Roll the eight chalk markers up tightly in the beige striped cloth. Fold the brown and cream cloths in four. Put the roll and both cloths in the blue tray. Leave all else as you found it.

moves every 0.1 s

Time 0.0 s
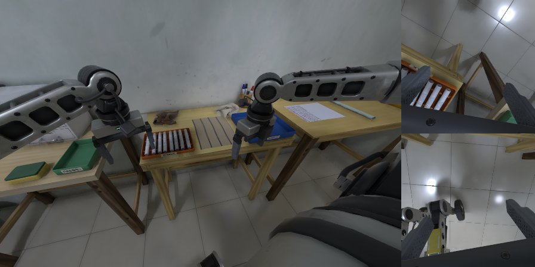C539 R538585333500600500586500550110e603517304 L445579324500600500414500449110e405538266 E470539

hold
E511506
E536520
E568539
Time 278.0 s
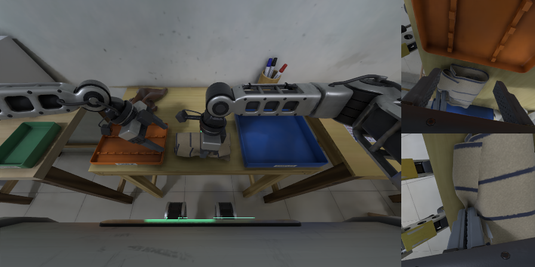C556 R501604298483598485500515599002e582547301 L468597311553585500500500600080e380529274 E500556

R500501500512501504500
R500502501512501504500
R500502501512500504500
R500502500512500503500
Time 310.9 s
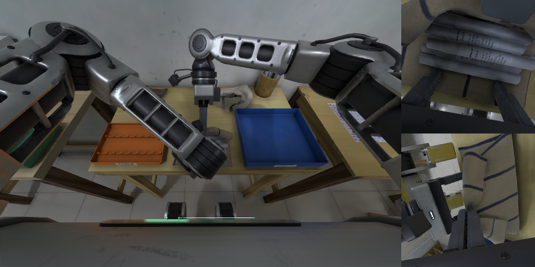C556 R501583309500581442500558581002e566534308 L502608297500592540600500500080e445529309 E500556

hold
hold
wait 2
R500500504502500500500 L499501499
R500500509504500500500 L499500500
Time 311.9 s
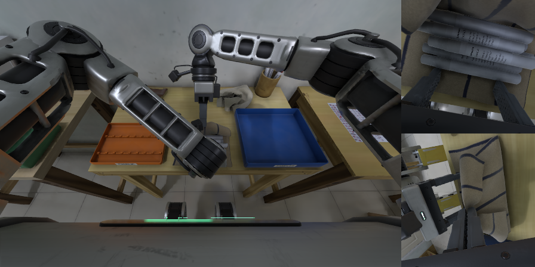C556 R501583314500585447500553585002e565533308 L502608297500592539600500500080e445529309 E500556

R500504510 L500500505
R500505509501500500500 L500500506
R500506509 L500500508
R500507510 L500500509
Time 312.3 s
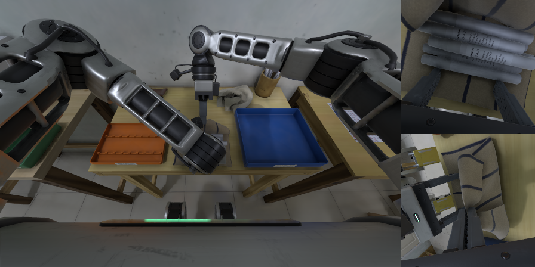C556 R501585318500585448500552585002e562534309 L502608300500592539600500500080e443528310 E500556

R500508510 L500500510
R500508509501500500500 L500500510
R500508509 L501500510
R500508509 L500500510
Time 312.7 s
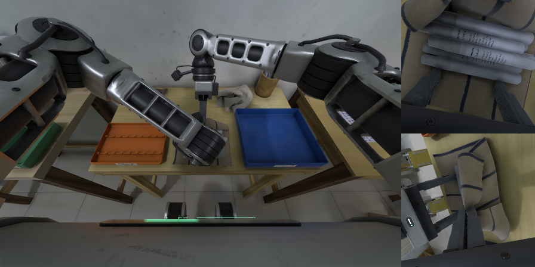C556 R501588322500585448500552585002e560535309 L502608303500592539600500500080e442528309 E500556

R500507510 L500500510
R500507510 L500500509
R500506510501500500500 L500500508
R500506510 L500500508
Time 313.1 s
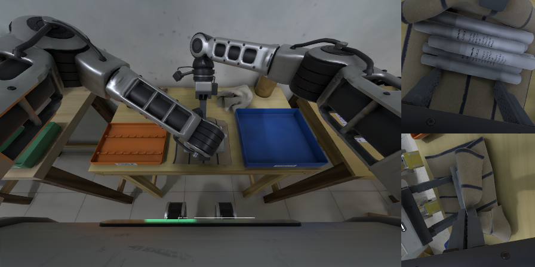C556 R501591326499586448500552586002e557536309 L502608308500592539600500500080e440527309 E500556

R500506510 L500500509
R500506510 L500500509
R500506510 L500500508e499496500
R500506510501500500500 L500500508
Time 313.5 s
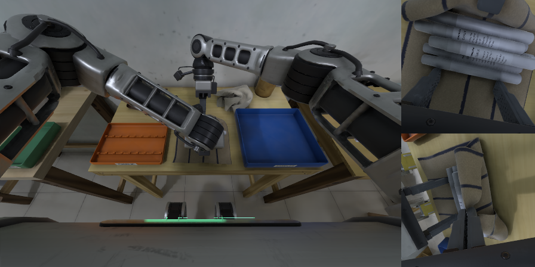C556 R501594331499586449500551586002e552537309 L502608311500592539600500500080e439527309 E500556

R500506510 L500500508
R500505510 L500500508
R500505511 L500500508
R500506511501500499500 L501500508
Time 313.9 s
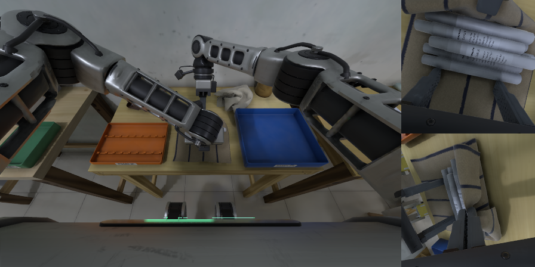C556 R501596335499586449500551586002e547538308 L502607315500592539600500500080e439526309 E500556

R500506510 L500500508
R500505510501500500500 L500500508
hold
R500501502 L500500502
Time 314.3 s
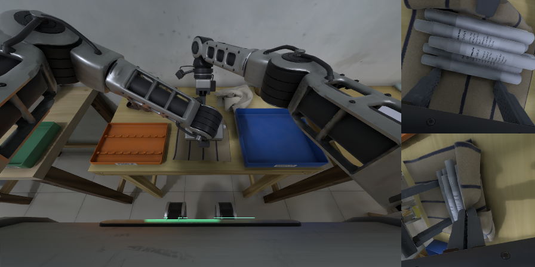C556 R501598339500587450501550587002e541538307 L502607318500592539600500500080e438526309 E500556

hold
hold
hold
R500499499
R500498497 L500500499
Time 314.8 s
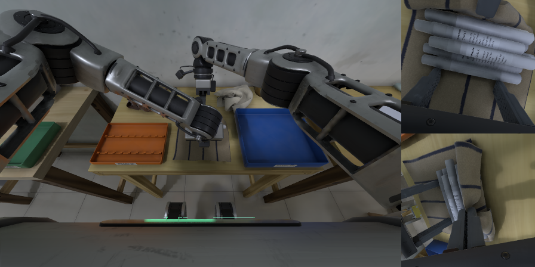C556 R501598339500587450501550587002e541538307 L502607318500592539600500500080e438526309 E500556

R500497495
R500496494 L500500498
R500496493499500500500e509495502 L500500497
R500495493 L500500496
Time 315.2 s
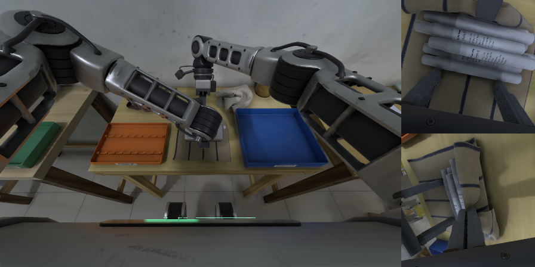C556 R501596336500587450501550587002e546537308 L502607317500592539600500500080e438526309 E500556

R500495491499500500500 L500501495
R500494490 L500501493
R500493489498500500500 L500500492
R500493488 L500499491
